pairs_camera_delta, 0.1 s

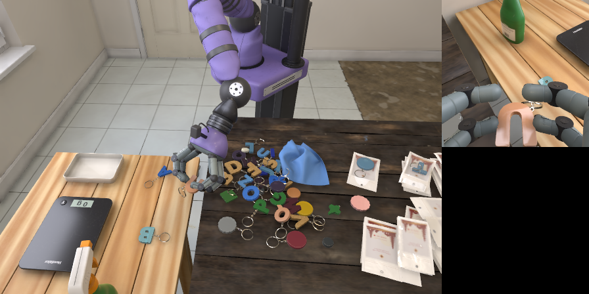R -76 95 734, -44 90 -4, -81 -38 45, 18, tips 18 -20 128, 18 14 127, -18 24 130, -18 -24 130. Camera 1379, -3 -74 -67

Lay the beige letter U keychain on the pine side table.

position x=-51 y=+1 z=+11 rotation rx=-1.7 ry=-3.4 rz=-1.4 grip=-1 index index_x=+0 index_y=+0 index_z=+0 middle middle_x=+0 middle_y=-9 middle_z=-3 ring ring_x=+0 ring_y=+9 ring_z=-3
